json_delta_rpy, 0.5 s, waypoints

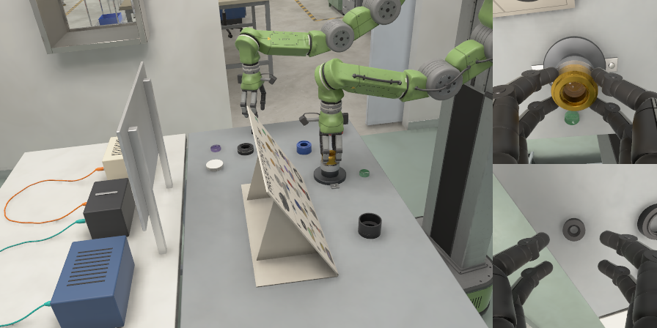R 637 -247 943, 0 0 -100, 59 81 0, 53, tips 18 -34 147, 18 35 147, -18 35 147, -18 -35 146. L 504 123 928, 0 0 -100, -29 -96 0, 33, tips 19 24 147, 18 -25 146, -18 -25 146, -18 24 146. Base. Camera 983 1182 1625, -17 -83 -53, -96 25 -8

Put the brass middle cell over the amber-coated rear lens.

{"right": {"position": {"x": 1.1, "y": 0.1, "z": -0.8}, "rotation": {"roll": -0.1, "pitch": 0.1, "yaw": 0.0}, "grip": 0.41, "thumb": {"thumb_x": 0.0, "thumb_y": -0.3, "thumb_z": 0.0}, "index": {"index_x": 0.0, "index_y": -0.3, "index_z": 0.0}, "middle": {"middle_x": 0.0, "middle_y": 0.2, "middle_z": -0.1}, "ring": {"ring_x": 0.0, "ring_y": -0.1, "ring_z": -0.1}}, "left": {"position": {"x": 1.0, "y": 0.9, "z": -1.5}, "rotation": {"roll": 0.0, "pitch": 0.1, "yaw": -16.8}, "grip": 0.36, "thumb": {"thumb_x": 0.2, "thumb_y": 7.8, "thumb_z": 0.1}, "index": {"index_x": 0.0, "index_y": -7.3, "index_z": 0.1}, "middle": {"middle_x": 0.0, "middle_y": -7.6, "middle_z": 0.1}, "ring": {"ring_x": 0.0, "ring_y": 7.7, "ring_z": 0.2}}, "base": {"forward": -0.1, "left": 0.1, "turn_left": 0.0}}
